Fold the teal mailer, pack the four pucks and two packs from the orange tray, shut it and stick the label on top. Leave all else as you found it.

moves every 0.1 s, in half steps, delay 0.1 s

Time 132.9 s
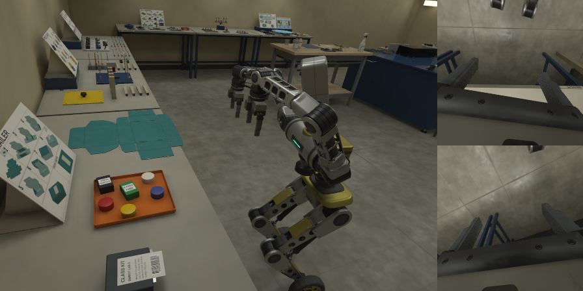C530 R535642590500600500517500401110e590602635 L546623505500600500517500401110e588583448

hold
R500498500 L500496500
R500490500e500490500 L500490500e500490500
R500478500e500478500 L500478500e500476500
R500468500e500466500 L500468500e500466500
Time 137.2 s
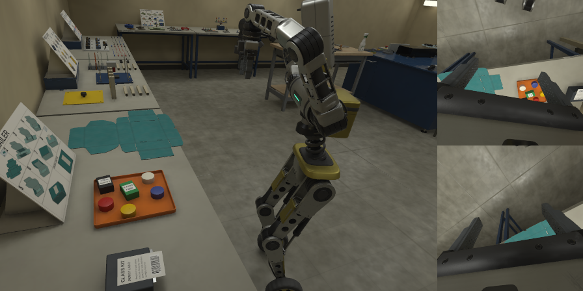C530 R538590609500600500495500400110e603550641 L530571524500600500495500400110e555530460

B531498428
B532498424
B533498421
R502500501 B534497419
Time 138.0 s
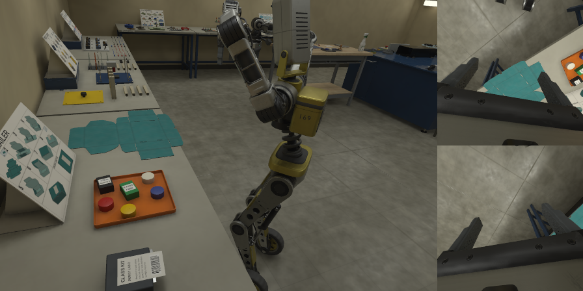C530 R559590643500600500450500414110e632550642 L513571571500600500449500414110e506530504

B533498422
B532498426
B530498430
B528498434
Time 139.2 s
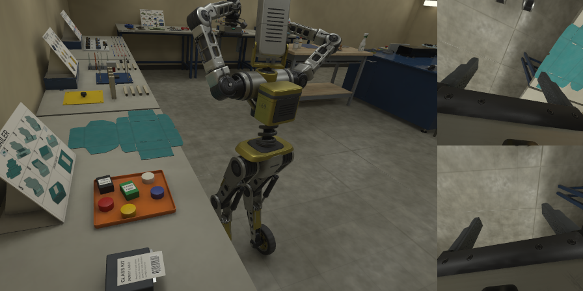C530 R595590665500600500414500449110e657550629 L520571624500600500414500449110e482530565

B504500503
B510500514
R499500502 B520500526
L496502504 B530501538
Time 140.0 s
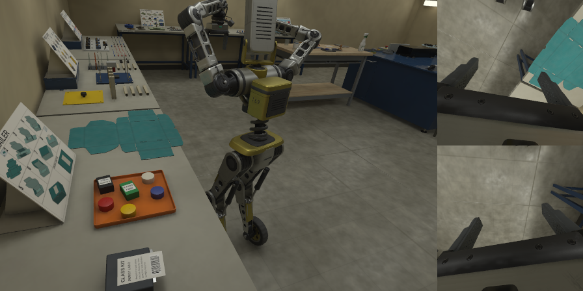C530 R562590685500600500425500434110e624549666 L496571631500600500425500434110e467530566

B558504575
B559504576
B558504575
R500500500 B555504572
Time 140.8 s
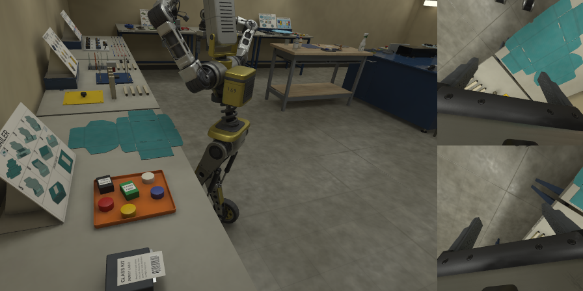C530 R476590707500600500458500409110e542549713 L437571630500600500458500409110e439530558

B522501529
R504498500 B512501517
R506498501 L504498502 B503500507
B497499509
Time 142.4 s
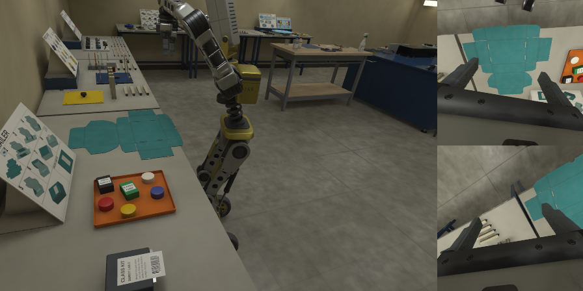C530 R438590667500600500514500401110e492549709 L448571582500600500514500401110e491530523

R499500502 B480499564
B482499556
B485499546
B489500536
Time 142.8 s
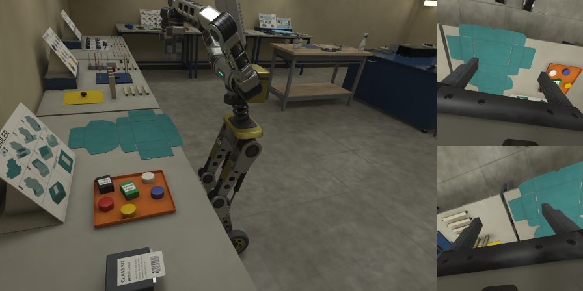C530 R435590651500600500532500405110e481549703 L460571569500600500532500405110e513530519

B492500525
R499502502 B496500513
L499500502
R501500503 L498500504
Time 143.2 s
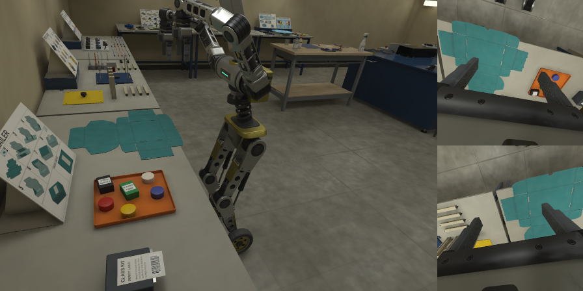C530 R435590645500600500539500408110e479549701 L465571565500600500538500408110e519530519

hold
hold
R500500500
hold
hold
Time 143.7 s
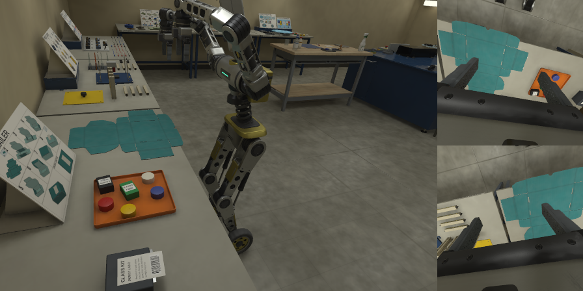C530 R435590646500600500538500408110e479549701 L465571565500600500538500408110e518530519

R500504500 L500504500
R500518500e500518500 L500518500e500518500
R500532500e500534500 L500532500e500534500
R500536500e501538498 L500536500e499540502
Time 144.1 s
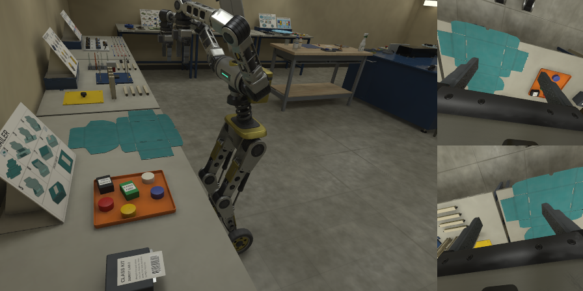C530 R435594645500600500538500408110e479553701 L465575565500600500538500408110e518534519

R500528500e501530498 L500528500e500530500
R500514500e500516500 L500514500e500516500
hold
hold
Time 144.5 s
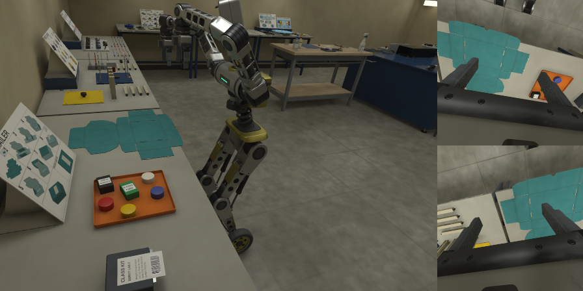C530 R435597645500600500538500408110e479557701 L465578565500600500538500408110e518538519

L500502500
hold
hold
R501502498498500499500
R503502495494504499500
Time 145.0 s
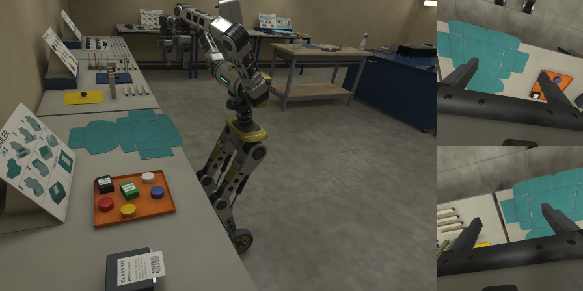C530 R435598645500600499538499408110e479557701 L465579565500600500538500408110e518538519

R503502490489508499500e508504506
R504502484481512497500e511506510
R505502476473518495500e511512514
R506502470468524493500e513516518
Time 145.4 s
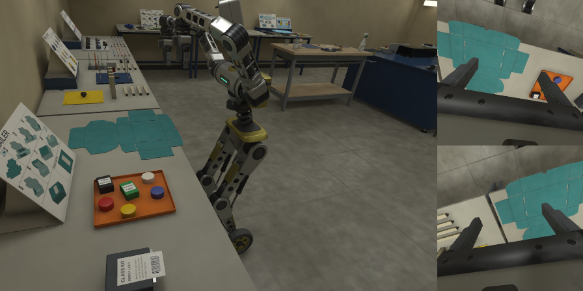C530 R436598642502599486529486405110e480559703 L465578565500600500538500408110e518538519

R506498462462528490500e514520521
R506490454455532486500e515524523
R506482449448536483500e518530527
R503472445442540477500e518534527
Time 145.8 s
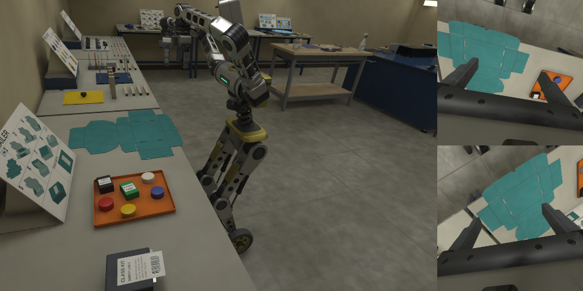C530 R437596632504589454504454412110e484564708 L465578565500600500538500408110e518538519

R497458445437542470500e514538525
R490446445431544463500e511544526
R483434449429546455500e508550524
R477422457425546444500e504554522
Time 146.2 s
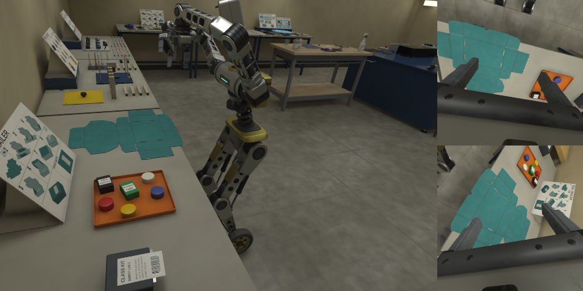C530 R435585620501554416461422450110e486573714 L465579565500600500538500408110e518538519

R466416469423544436500e500556518
R454416481423542427500e496558516
R444422492423536418500e485558508
R435432501423530409500e480554503
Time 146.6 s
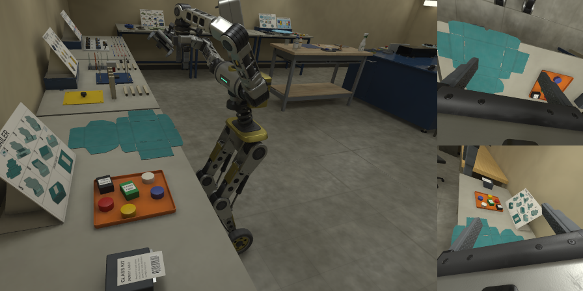C530 R426567616486501401416447511110e485585717 L465578565500600500538500408110e518538519

R425452507425526401500e474552498
R419476506429520397500e469550495
R420502498433514392500e462544487
R424532486441510387500e459540484
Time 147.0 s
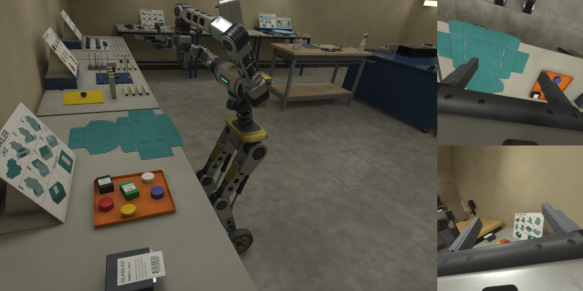C530 R409561616458471414411534532110e479596715 L465579565500600500538500408110e518538519

R434560471448506386500e455530477 Le499498502
R449580459459504387500
R466606443467504380500
R489626434480506385500e450506466 Le500500500
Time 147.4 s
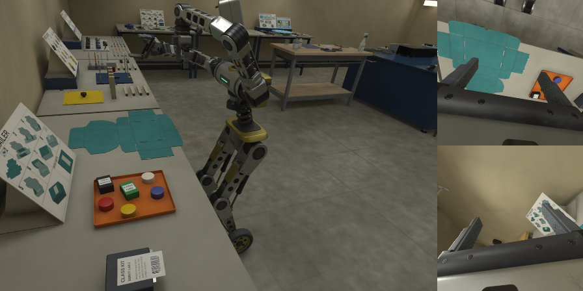C530 R398577608437491423472595512110e469601710 L465579565500600500538500408110e518538519

R512630441494508396500e454496468
R532628451507508407500e458488468 Le500500500
R548630464518510415500e463484468 Le500502500
R560622479528510422500e465480467 Le500502500
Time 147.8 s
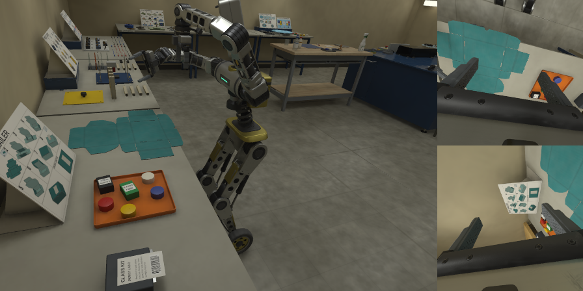C530 R404606596443539428543589514110e460599703 L465579565500600500538500408110e518538519

R570612495535510430500e469478469
R576600509540510439500e472474470
R576586523542508447500e476474472
R572572534543508455500e480474474
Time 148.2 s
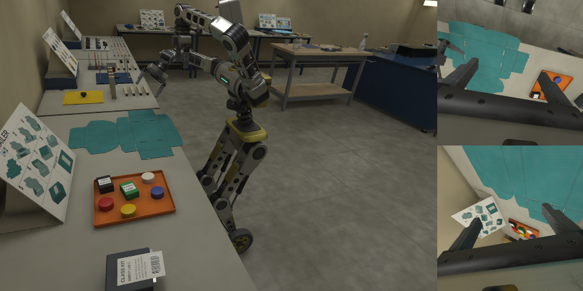C530 R420628598466579448579553530110e454594696 L465579565500600500538500408110e518538519

R569558542542506461500e483474476
R564542546541506467500e487472478
R555530546539504472500e488474478
R547520544534504477500e491478482
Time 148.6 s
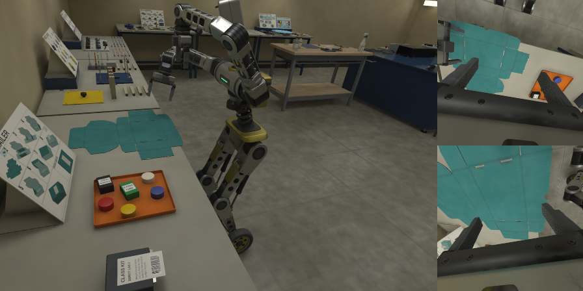C530 R434638608487596477591521537110e451588692 L465579565500600500538500408110e518538519

R540512540530504481500e493480483
R532508534525502486500e494484486
R523504525521502490500e494490490
R515502519515502492500e496492491
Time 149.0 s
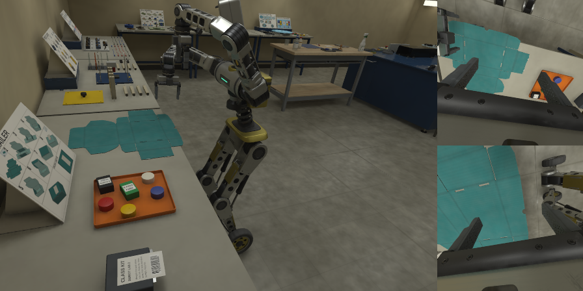C530 R441640615498600496593503537110e449585689 L465579565500600500538500408110e518538519

R508500511
R503500504
R502500501501500498500
hold
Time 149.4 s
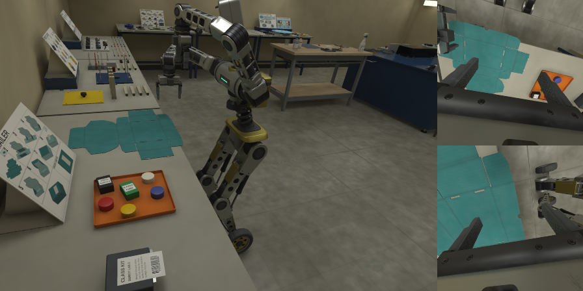C530 R443640617500600500593500537110e449584689 L465578565500600500538500408110e518538519

hold
R507530486497500510460 L480528503505486498460
R516560468492500521460 L460560509511470496460
R523582455489500530460 L443586511515458492460e458526499
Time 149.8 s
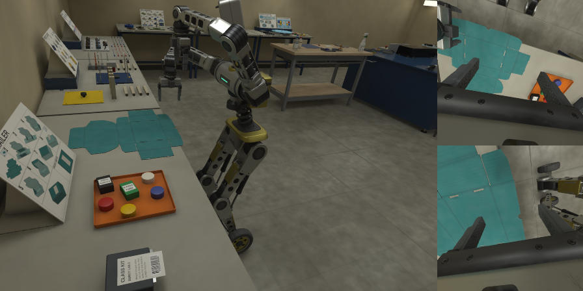C530 R444647613493600498593507536070e448586687 L461585566501600504548503412077e515540518

R526590453487500534480 L433596513518450491460e452532502
R524590461488498523500 L429602516519446494460e448540501
R517586475493498510500 L427604515519446494482e448546501
R508572488 L427602515520446492500e447550502
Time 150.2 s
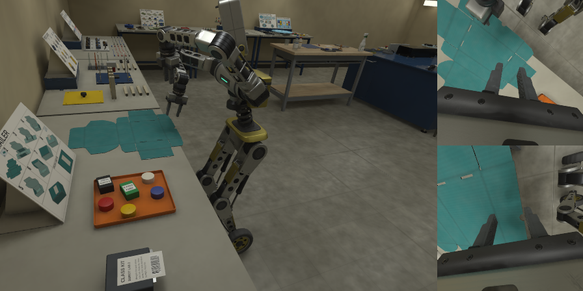C530 R449666605476597491590526536050e441593677 L446607569503598518578509438020e504549519

R502554496 L427602515520446492500e449554503
R500528500 L427602515519446494500e450558506
R500510500 L428604518519446494500e453564508
L428604518519446494500e454568510
